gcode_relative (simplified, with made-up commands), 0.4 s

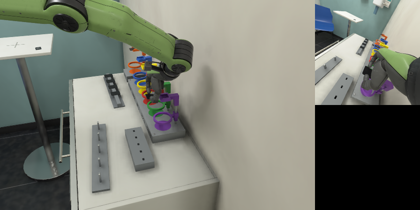R 280 -634 155, -7 20 -98, 88 48 4, 16, tips 17 25 107, 17 67 108, 7 45 63, -11 43 56. Base. Camera -431 -826 602, 82 19 -54, 23 -97 0

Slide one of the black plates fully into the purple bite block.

G91 G1 X2.7 Y-4.6 Z-3.2 A-2.0 B0.7 C0.4 S0.0
